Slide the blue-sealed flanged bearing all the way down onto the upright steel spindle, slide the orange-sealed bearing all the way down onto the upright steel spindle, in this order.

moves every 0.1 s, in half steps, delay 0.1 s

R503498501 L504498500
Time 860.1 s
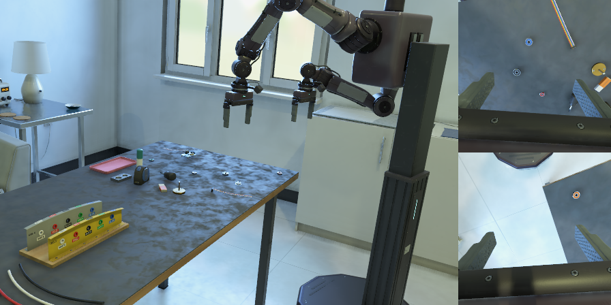C516 R586608758500600500431500428110e672585757 L513605694500600500431500428110e546482650

B500501500
B500504501
R504500498 L502498499 B500509501
B500513502
B501517503
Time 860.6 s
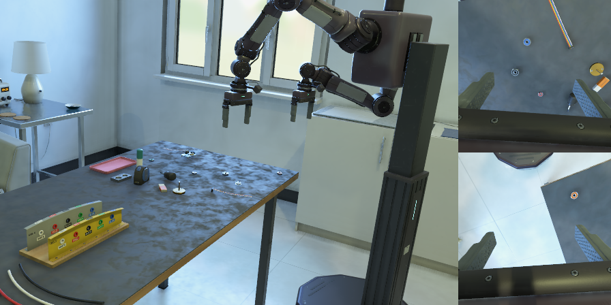C516 R585608757500600500431500428110e670585756 L513604693500600500431500428110e544482648

B501522504
B501526504
B500529504
B500532505
B501536506
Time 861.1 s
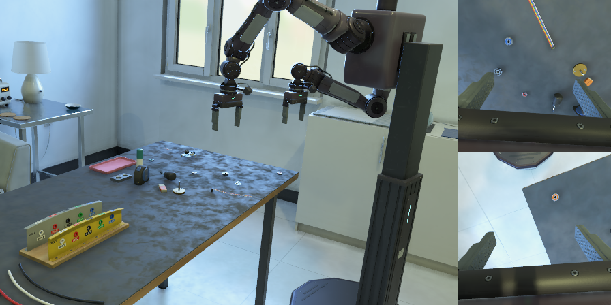C516 R574609746500600500432500427110e660585747 L502605680500600500432500427110e536482638

B501540506
B501543506
B501545507
R502498499 B501548508
B501550508
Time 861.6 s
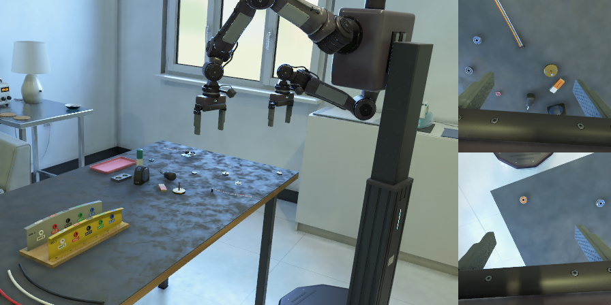C516 R556609727500600500434500425110e644585731 L486605659500600500434500425110e522482619

B501552508
B501554509
B501555509
B501556509
B501557509
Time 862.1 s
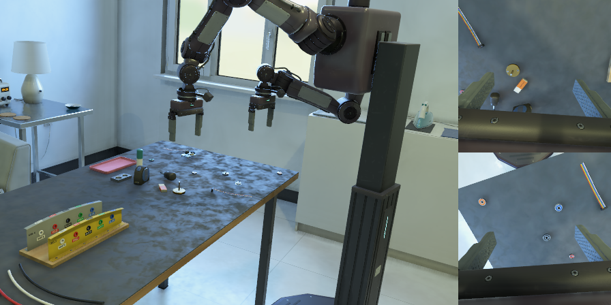C516 R535608702500600500436500423110e622585709 L467605632500600500436500423110e504482593

B501558509
B501557509
B501557509
B501557509
B501556508
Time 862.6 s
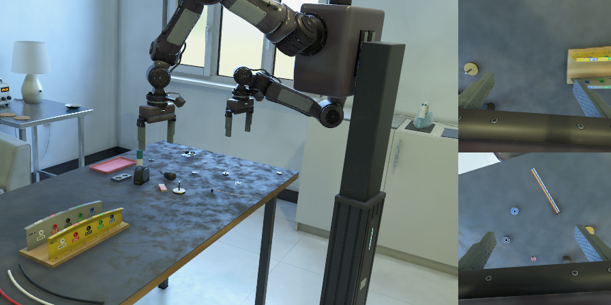C516 R512608675500600500439500421110e600585685 L447605602500600500439500421110e486482565

B501555508
B501553508
B501551508
B501550508
B501548508
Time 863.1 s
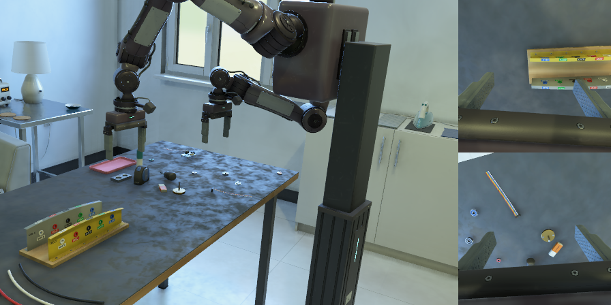C516 R493608649500600500442500419110e579585662 L430605574500600500442500419110e469482538

B501544507
B501541507
B501539506
B501536505
B500532505
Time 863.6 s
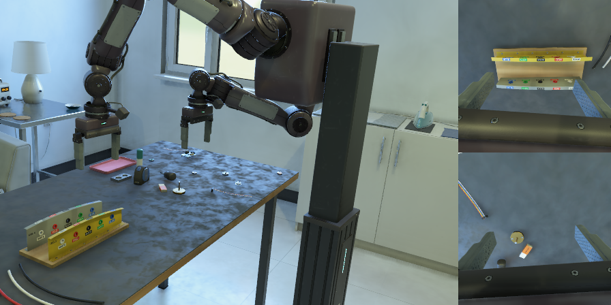C516 R478608628500600500444500417110e563585642 L417605552500600500444500417110e457482516

B500528505
B501524504
B501520503
B500516502
B500512502
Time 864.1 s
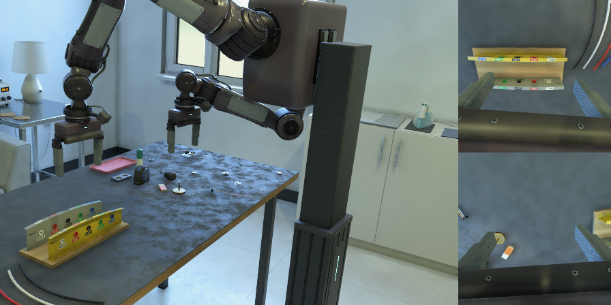C516 R469608615500600500445500416110e554585630 L409605538500600500445500416110e449482502

B500507501
B500503500
hold
hold
hold
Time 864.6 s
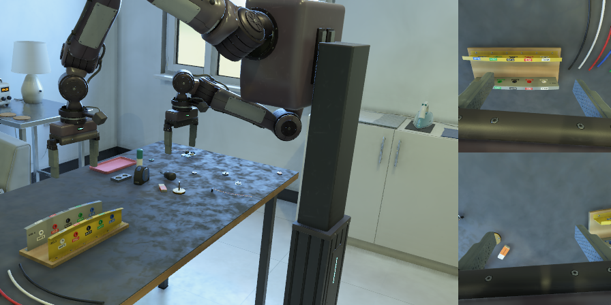C516 R468608613500600500445500416110e552585627 L408604536500600500445500416110e448482498

hold
hold
hold
hold
hold
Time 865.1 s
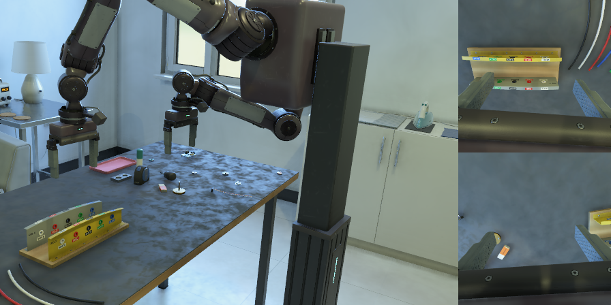C516 R467608612500600500445500416110e552585627 L408605535500600500445500416110e448482498

R509504511500500500460
R516510521500500500460
R526518537500500500460
R534526550
R542534562500500500460
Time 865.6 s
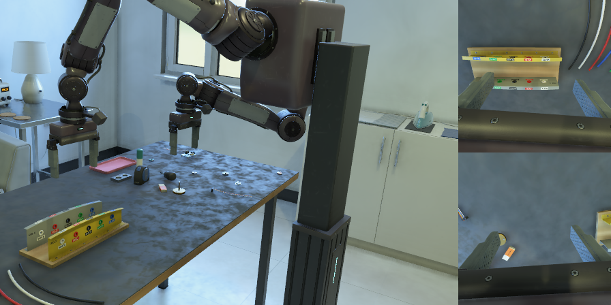C516 R471612618500600500445500416091e556585628 L408605536500600500445500416110e448482498

R546538571500500500460
R549540579500500500472
R550540580
R552542580e545498479
R552542580e534496464
